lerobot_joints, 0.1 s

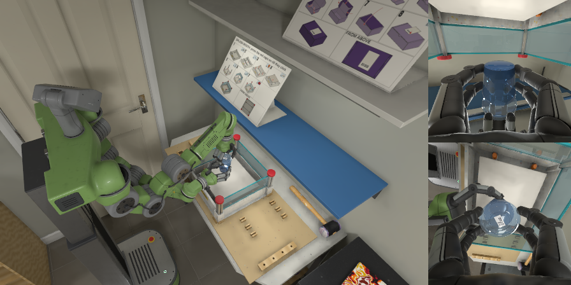R joints -13 36 70 7 61 -148 59, 616 -75 252, 0 1 -100, 97 24 0, 57, tips 19 -35 146, 18 38 146, -18 36 146, -18 -36 146. L joints -50 0 39 60 -60 -76 10, 611 -77 190, 97 24 -7, -25 97 0, 45, tips 19 30 146, 18 -31 146, -18 -35 146, -18 35 146. Torso joints 688. Base. Camera 117 -812 1240, 36 61 -70, 86 -51 0
{"right_j1.pos": -12.9, "right_j2.pos": 36.0, "right_j3.pos": 69.7, "right_j4.pos": 7.4, "right_j5.pos": 60.5, "right_j6.pos": -148.1, "right_j7.pos": 59.4, "right_grip.pos": 45, "right_thumb_x.pos": 19.4, "right_thumb_y.pos": -35.3, "right_thumb_z.pos": 145.8, "right_index_x.pos": 18.4, "right_index_y.pos": 37.6, "right_index_z.pos": 145.9, "right_middle_x.pos": -18.4, "right_middle_y.pos": 36.2, "right_middle_z.pos": 146.2, "right_ring_x.pos": -18.4, "right_ring_y.pos": -36.2, "right_ring_z.pos": 145.7, "left_j1.pos": -49.6, "left_j2.pos": 0.1, "left_j3.pos": 38.9, "left_j4.pos": 59.8, "left_j5.pos": -59.9, "left_j6.pos": -76.5, "left_j7.pos": 10.0, "left_grip.pos": 36, "left_thumb_x.pos": 18.7, "left_thumb_y.pos": 30.0, "left_thumb_z.pos": 146.1, "left_index_x.pos": 18.4, "left_index_y.pos": -31.1, "left_index_z.pos": 146.4, "left_middle_x.pos": -18.4, "left_middle_y.pos": -35.4, "left_middle_z.pos": 146.2, "left_ring_x.pos": -18.4, "left_ring_y.pos": 35.2, "left_ring_z.pos": 146.2, "t1.pos": 688.3, "forward.pos": 0.0, "left.pos": 0.0, "turn_left.pos": 0.0}

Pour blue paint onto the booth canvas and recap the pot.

{"right_j1.pos": -12.8, "right_j2.pos": 36.2, "right_j3.pos": 69.6, "right_j4.pos": 7.3, "right_j5.pos": 60.5, "right_j6.pos": -148.2, "right_j7.pos": 59.4, "right_grip.pos": 33, "right_thumb_x.pos": 18.5, "right_thumb_y.pos": 1.5, "right_thumb_z.pos": 131.8, "right_index_x.pos": 22.4, "right_index_y.pos": -15.4, "right_index_z.pos": 121.9, "right_middle_x.pos": -14.4, "right_middle_y.pos": -15.8, "right_middle_z.pos": 121.2, "right_ring_x.pos": -14.4, "right_ring_y.pos": 15.8, "right_ring_z.pos": 121.7, "left_j1.pos": -49.6, "left_j2.pos": 0.1, "left_j3.pos": 38.9, "left_j4.pos": 59.8, "left_j5.pos": -59.9, "left_j6.pos": -76.5, "left_j7.pos": 10.0, "left_grip.pos": 24, "left_thumb_x.pos": 18.6, "left_thumb_y.pos": 1.8, "left_thumb_z.pos": 135.2, "left_index_x.pos": 18.4, "left_index_y.pos": 10.0, "left_index_z.pos": 128.4, "left_middle_x.pos": -18.4, "left_middle_y.pos": 7.3, "left_middle_z.pos": 129.8, "left_ring_x.pos": -18.4, "left_ring_y.pos": -6.8, "left_ring_z.pos": 130.0, "t1.pos": 688.3, "forward.pos": 0.0, "left.pos": 0.0, "turn_left.pos": 0.0}
